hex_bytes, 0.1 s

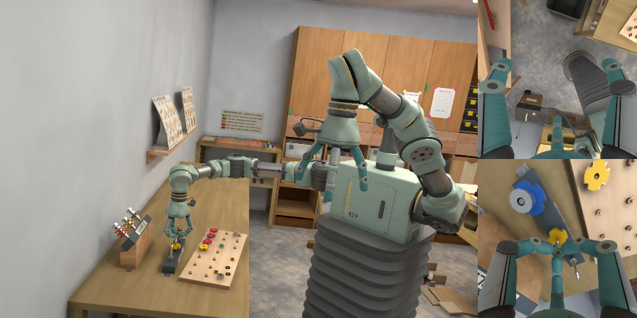R -178 620 1320, 0 100 0, 48 0 -88, 15, tips 0 -15 131, 14 8 132, -14 7 131. L 219 207 769, 0 100 0, -70 0 72, 142, tips 0 82 147, 71 -41 147, -71 -41 147. Base. Camera 711, 2 22 98, 99 -10 0

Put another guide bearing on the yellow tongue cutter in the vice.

8027FF81D800800800FF5800800800800800800800800800800800800800800800000800800800800800800800800800800800800
